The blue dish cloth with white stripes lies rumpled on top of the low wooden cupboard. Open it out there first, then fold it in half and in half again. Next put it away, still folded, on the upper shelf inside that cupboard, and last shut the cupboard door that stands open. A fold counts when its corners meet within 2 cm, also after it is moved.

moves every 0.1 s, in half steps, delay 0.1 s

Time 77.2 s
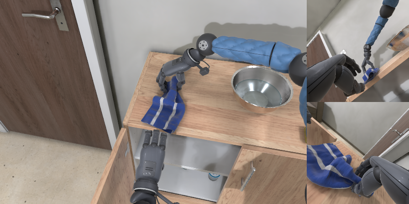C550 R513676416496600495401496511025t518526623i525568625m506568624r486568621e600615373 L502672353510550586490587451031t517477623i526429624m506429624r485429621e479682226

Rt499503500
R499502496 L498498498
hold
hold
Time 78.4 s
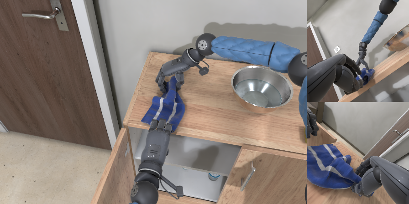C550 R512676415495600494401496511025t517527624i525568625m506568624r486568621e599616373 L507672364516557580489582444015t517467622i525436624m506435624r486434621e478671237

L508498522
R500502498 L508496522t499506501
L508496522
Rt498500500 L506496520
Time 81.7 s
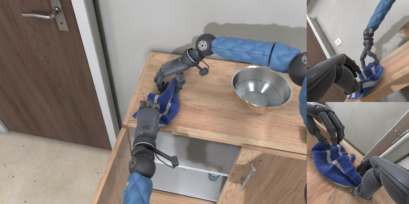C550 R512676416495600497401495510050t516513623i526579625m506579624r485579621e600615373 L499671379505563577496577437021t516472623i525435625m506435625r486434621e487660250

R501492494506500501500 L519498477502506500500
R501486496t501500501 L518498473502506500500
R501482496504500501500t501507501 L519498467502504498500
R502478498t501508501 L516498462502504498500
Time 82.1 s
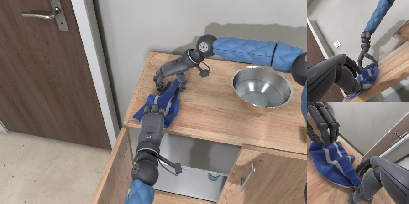C550 R512675416494600500401494510060t516504623i527580625m506581624r484581621e602614372 L502671375508562578493578438021t516472623i525435625m506435625r486434621e484664245

R502474498t500507500 L517498459500504500500e471508474
R502470500 L518496455500504500500e465498470
R501466504500502500500t500502500 L514494450498504500500
R502458509500506500500 L509490445496504501500e458490465
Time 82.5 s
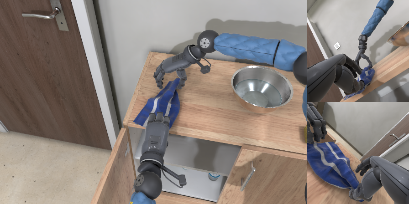C550 R512670416494600501401494510052t517512623i527580625m506581624r484581621e602613372 L505671367510562578492579439021t516472623i525435625m506435625r486434621e478666240

R505456515500510500500t500503500i500497500m500497500r500497500 L504488442496502501500e454480464
R505462527500514500500t500505500i500495500m500495500r500495500 L502486451e463480470
R502474539500514500500 L503490466498500500500e477488481
R499490553502516500500t500508500i500496500m500498500 L502496482e489494492
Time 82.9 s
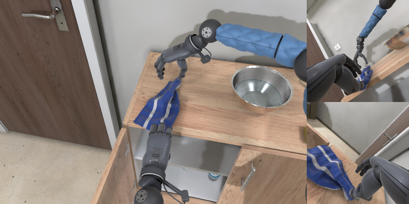C550 R513661422494600501402494518046t517515623i526577625m506578624r485578621e599610372 L507669355510564576491577437021t516472623i525435625m506435625r486434621e469663231

R498500559502516502500t500501500i500499500m500499500 Le496496499
R501500547502514502500t500506500i500496500m500498500
R501500533502510500500t500498500i500501500m500499500
R501496515
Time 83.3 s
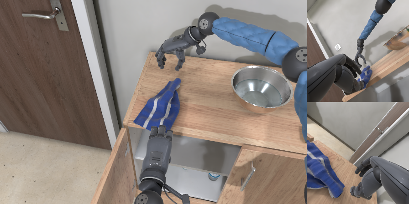C550 R513662434494600502405493529038t517520624i526574625m506576624r485576621e592611372 L507669354510564576491577436021t516472623i525435625m506435625r486434621e468663231

hold
hold
hold
R501496496
hold
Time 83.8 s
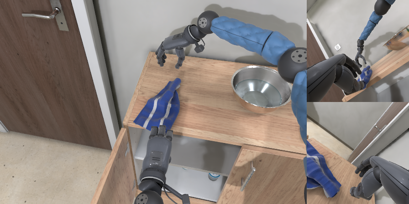C550 R512662435494600503405493530042t517518623i526576625m506575624r485576621e591612372 L507669354510564576491577436021t516472623i525435625m506435625r486434621e468663231

L500496498
hold
L500496498
L500496498
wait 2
L496500499500498500500t500505500i500495500m500495500r500495500
L489504504502496500500t500508500i501492500m500492500r499493500
L480510508506492501500
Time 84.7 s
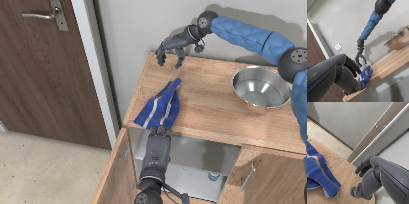C550 R512662435494600503405493530042t517518623i526576625m506575624r485576621e591612372 L506669354510564576492577436025t516474624i525432625m506432625r486432621e468663231

L473514511508488500500
L466520515510484500500e535548501
L461524519512482500500r500499500e540546504
L459524520512482500500e547548508
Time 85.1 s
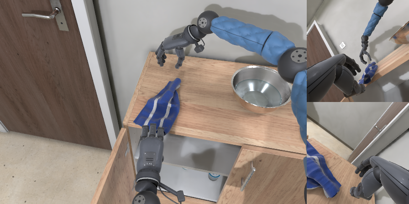C550 R512662435494600503405493530042t517518623i526576625m506575624r485576621e591612372 L498674359500558581499581442036t516480623i526427625m506427625r485427621e475673231

L459524518512482500500e553548511
L464522517510484500500e552540513
L470518514508486500500e550532514
L480510508506490501500e540522512
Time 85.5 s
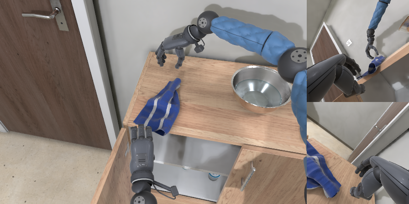C550 R512662435494600503405493530042t517518623i526576625m506575624r485576621e591612372 L489679363491552585506585448037t516480623i526427625m506427625r485426621e486682233

L487506503504492501500e529514510
L494500501e517506508
Le507502504
hold
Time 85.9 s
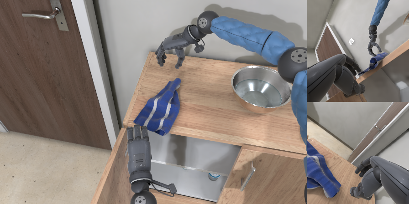C550 R512662435494600503405493530042t517518623i526576625m506575624r485576621e591612372 L487680364488551585507586450037t516480623i526427625m506427625r485426621e489684234

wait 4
L501494496
hold
L501496496
hold
L500496498t500497500i500503500m500503500r500503500
L501494504t501495499i500504499m500502499
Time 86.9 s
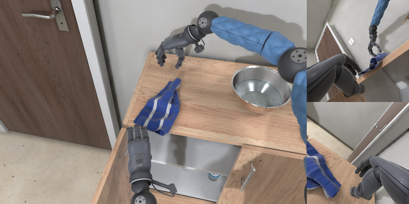C550 R512662435494600503405493530042t517518623i526576625m506575624r485576621e591612372 L487680364488551585507586450036t516480623i526427625m506427625r485426621e489684234

L500492512498502500500t500498500i500502500m500502500r500502500e496482518
L500490520t501495499i500503499m500502499e490468527
L498488528496502499500t501489498i500506499m500503499e495460534
L500488531494504499500t500499500i500501500m500501500e501458537
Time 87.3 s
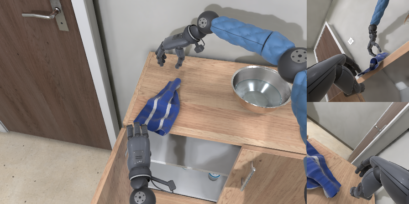C550 R512662435494600503405493530042t517518623i526576625m506575624r485576621e591612372 L487680367489552585507586449030t517476623i526430625m506429624r485429621e488680237

L498488528494504499500t499504501i500498501m500499501e503460535
L499486524496502499500e502460531
L500482518496502501500t500504501e497460526
L498478510494500501500i500499500e488458518
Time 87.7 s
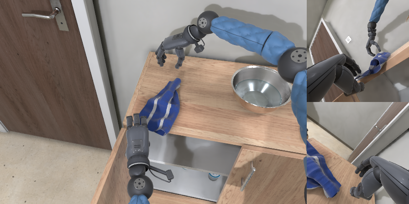C550 R512662435494600503405493530042t517518623i526576625m506575624r485576621e591612372 L487678375491555583506583445030t516476623i526430625m506429625r485429621e487669245

L500476502494500499500e481456512
L500476502494500499500e483456511
L499478504494500499500e491458514
L500482508494500501500
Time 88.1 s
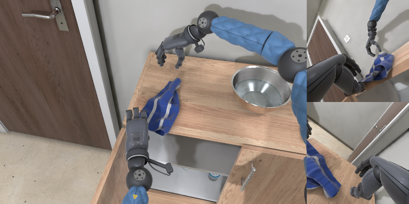C550 R512662435494600503405493530042t517518623i526576625m506575624r485576621e591611372 L486674377492559580507580441032t517478624i526429625m506429625r485429621e482660247

L502484511494500501500
L503490513t500496499
L503492515498500500500t501493499
L503496515498500500500t502489499
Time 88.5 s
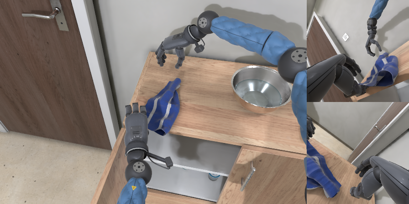C550 R512662435494600503405493530042t517518623i526576625m506575624r485576621e591611372 L486672378492562578507578438039t515485624i526429625m506429625r485429621e483654249

L503496515500500500500t503486499
Lt503482499
R500500500 Lt504479498
L504498509506500501500t504477498
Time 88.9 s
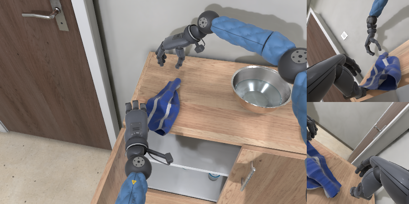C550 R512661435494600503405493530042t517518623i526576625m506575624r485576621e591612372 L486671380492566575507575435043t515489624i526429625m506429625r485429621e484650252

L504498509t505475497
Lt505473497
Lt505471496
Lt505470496
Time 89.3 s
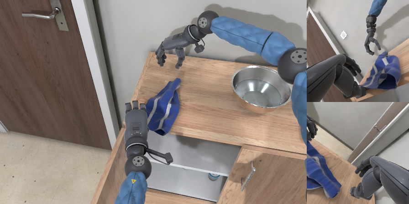C550 R512662434494600503405493530042t517518623i526576625m506575624r485576621e591612372 L486672379492567574507575434042t516488624i526429625m506429625r485429621e484649252

L507498507t505469495
L507500504511500498500t505467494
L506500499513500499500t504467493
L507500497t504468492
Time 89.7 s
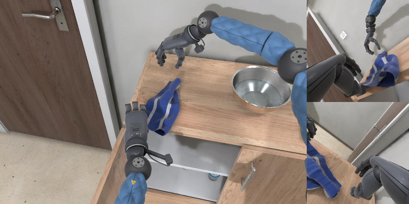C550 R512662435494600503405493530042t517518623i526576625m506575624r485576621e591612372 L486672379491567574507575434037t517483624i526429625m506429625r485429621e483650251

L509494498512502502500t504470492
L508488500
L508482502510500500500
R503494496 L507478504
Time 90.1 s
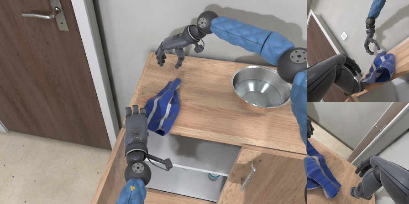C550 R512662435494600503405493530042t517518623i526576625m506575624r485576621e591612372 L486674377491565576506576436029t516476624i526429625m506429625r485429621e481653249

L509478508
L510480512t506476493
L509482516t506476492
L510484520t507475492
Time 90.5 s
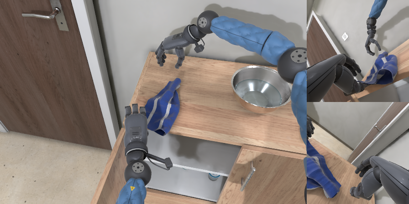C550 R512661435494600503405493530042t517518623i526576625m506575624r485576621e591612372 L486672378491564577506577437032t515478624i526429625m506429625r485429621e482653249

L510488522
L511492525t508470492
L511494525t508468491
L514496523t509465491
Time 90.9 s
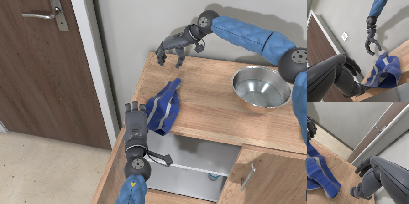C550 R512661434494600503405493530042t517518623i526576625m506575624r485576621e591612372 L486671379490565576505576436038t515484624i526429625m506429625r485429621e484651251

Lt509463491
L502500502500500500500
L504502501t506459491
hold
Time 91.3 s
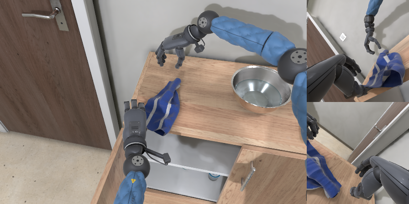C550 R512661435494600503405493530042t517518623i526576625m506575624r485576621e590612372 L483672379486567573500574433037t520483624i526429625m506429625r485429621e483647252

Lt503469491
R504498499 L512488513
Lt504467491i500501500m500501500r500501500
L510488510t504467491
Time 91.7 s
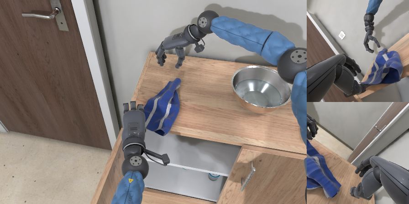C550 R513662435494600503405493530042t517518623i526576625m506575624r485576621e591612372 L483672379488568573503573432035t517481624i526429625m506429625r485429621e483647252

L509488508
R500498500 L507488506t504468491r500501500
R500498498 L506488501
L506486499
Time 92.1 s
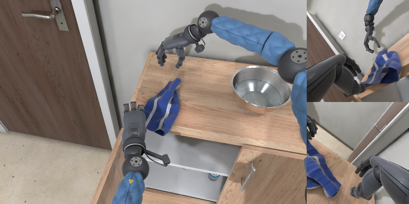C550 R513662435494600503405493530042t517518623i526576625m506575624r485576621e591612372 L484672379488567573503574432032t517479624i526430625m506430625r485430621e482648251

L506482499
L510480500t505473492
L507488493t499511504
R501494494 L506486491t497523507
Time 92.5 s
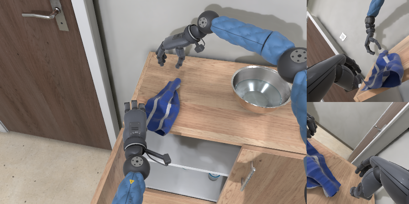C550 R513662436494600502405493530042t517518623i526576625m506575624r485576621e591612372 L485671379488565575502575434004t520451616i526430625m506430625r485430621e482649250

L504488493t497523507
hold
Lt499506501
R501496496
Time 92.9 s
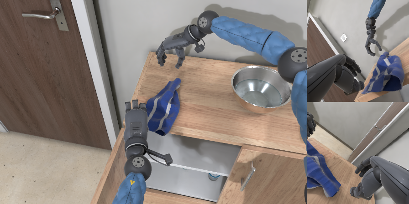C550 R513662435494600503405493530042t517518623i526576625m506575624r485576621e591612372 L485669378488565575503576435027t517474624i526430625m506430625r485430621e481648250

hold
Li500501500m500501500
L504496501498500500500
L507498506496502497500
L512500511495502493500
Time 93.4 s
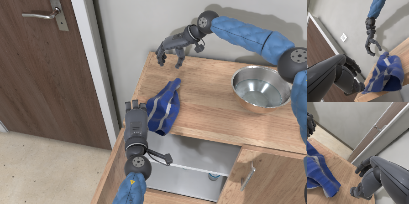C550 R512662435494600503405493530042t517518623i526576625m506575624r485576621e591612372 L486669379488565575503576435028t517476624i526431625m506431625r485430621e481648250

L515502517492502490500
L515504515493502493500
L509508506
L503510496
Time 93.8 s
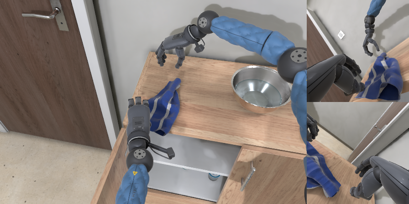C550 R513662435494600503405493530042t517518623i526576625m506575624r485576621e591612372 L489671383493569572506572431028t517476624i525431625m506431625r485430621e487646255

L503506495500500500500
L509502494500502500500
L518500490500504500500
L523500486500504500500
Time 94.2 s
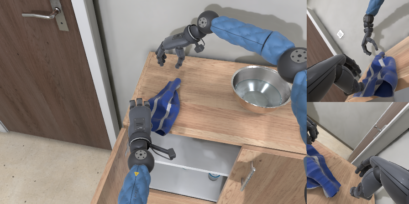C550 R512662435494600503405493530042t517518623i526576625m506575624r485576621e591612372 L489673383494569572506572431026t517474623i525431625m506431625r485430621e487647255

L523498486500504500500
L523496488500506500500t500503500
L518496490t500504501
L512490492500502500500
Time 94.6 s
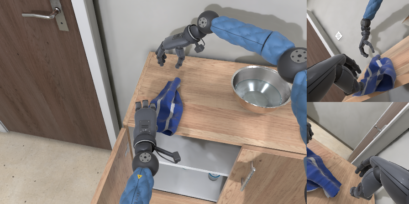C550 R513662435494600503405493530042t517518623i526576625m506575624r485576621e591612372 L495673381497569572503572431026t516474623i525431625m506431625r485430621e485647253

L505480495t501504501
L500474490502500500500t501503500
L496474479504500499500t500500499e479506483
L494482462508502500500
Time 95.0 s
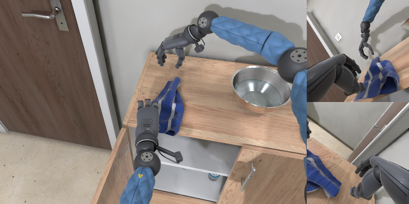C550 R513662435494600503405493530042t517518623i526576625m506575624r485576621e591612372 L496669379497569572502572431029t517477624i525431625m506431625r485430621e481645251

L489492447512500500500t500498500
L487502444514500501500t500499500e465554450
L489512453516500501500e485570456
L493526466520500500500e514594464
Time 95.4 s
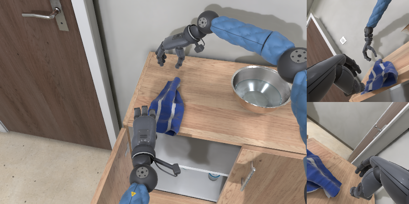C550 R512662435494600503405493530042t517518623i526576625m506575624r485576621e591612372 L493669369497562578502578438028t517476623i525431625m506431625r485430621e473657240

L496540479524502501500e549618471
L500538488522502501500e575618481
L500536492516500499500e586600491
L495526493e566564495
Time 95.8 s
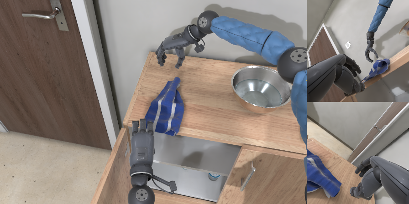C550 R512662435494600503405493530042t517518623i526576625m506575624r485576621e591612372 L492675366497550587501587450028t517476623i525431625m506431625r485430621e481675236

L497512493e533528499
Le512506502
hold
Li500501500m500501500
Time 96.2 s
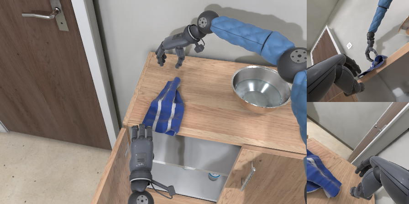C550 R512662435494600503405493530042t517518623i526576625m506575624r485576621e591612372 L491679365497547588502588453028t517476623i525431625m506431625r485430621e489683235

L504494501498500502500r500504500
L503492507496500501500t501491498i500505499m500503499
L499490514492498500500t500498500i500503500m500503500r500502500e471450523
L499492522488500500500t500495499i500504499m500502499r500501500e463430531
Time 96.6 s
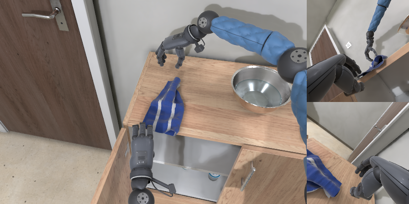C550 R513662435494600503405493530042t517518623i526576625m506575624r485576621e591612372 L492679367497550586502586450020t518471622i525435624m506434624r486434621e485677237

L499492524486500499500t501487497i499508498m500504499
L499492522486500499500t499500500i500501500m500501500r500502500
L499486514487498501500t500494499i500504499m500502500r500502500
L499482504492498500500t499506502i500497501m500500501r500502500
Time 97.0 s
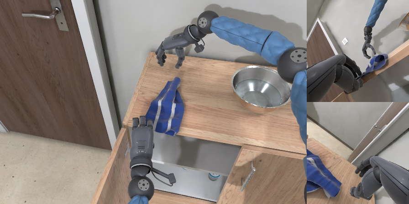C550 R512662435494600503405493530042t517518623i526576625m506575624r485576621e591612372 L491678372497558581502582442012t517466622i525439624m506436624r486435621e481666242

L500480500494500499500t500498500i500501500m500501500r500505500
L500482498t501489497i500506499m500504499r500505500
L500484498498500502500t500502501i500498501m500500501r500503500
L502486498t500497500i500501500m500502500r500503500
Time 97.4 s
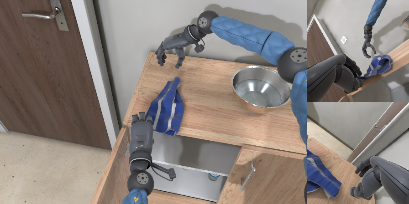C550 R512662435494600503405493530042t517518623i526576625m506575624r485576621e591612372 L491676373497561579502579439005t517462621i525442623m506438624r486440621e478658244

Lt499508503i500496502m500499501r500497500
L503494496r500497500
Li500498500
Lt500502500
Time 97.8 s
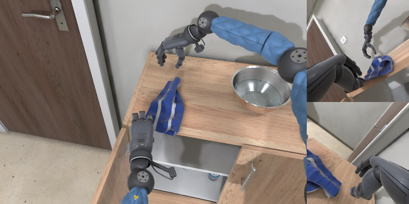C550 R513662435494600503405493530042t517518623i526576625m506575624r485576621e591612372 L491674373496562579502579438014t517468624i525438625m506438625r486437621e478656245

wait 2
L500494498
L500492500t500499500i500499500m500501500
L502490502t500498500r500504500
L501490504t501494498i500502499m500502499r500505500
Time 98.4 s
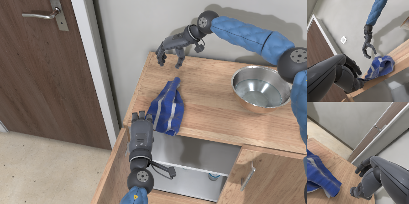C550 R513662435494600503405493530042t517518623i526576625m506575624r485576621e591612372 L491674374496562579502579438014t517469623i525437624m506438625r486437621e478656245

L502492502500500498500t500498500i500500501m500501500r500503500
Lt501495499i500502500m500502500r500503500
Lt501492498i500504499m500503499
Lt502484495i499509497m500505498r500502500
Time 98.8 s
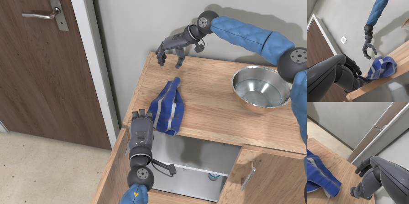C550 R512662435494600503405493530042t517518623i526576625m506575624r485576621e591612372 L491673375497562579503579438008t517464623i525438624m506440625r486442621e479655246

Lt503476490i499514495m500508497r500502500
L501498496t503477489i499513495m500508497
Lt503479489i499514495r500502500
L501498496i499516494m500504498r500502500
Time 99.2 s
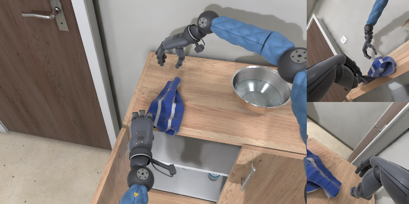C550 R512662435494600503405493530042t517518623i526576625m506575624r485576621e591612372 L491674375497562579503579438000t517452619i525441624m506447622r487444621e479656246

Lt504481490m500504498r500502500
L501498494i499517493r500502500
Lm500504499
L501498494
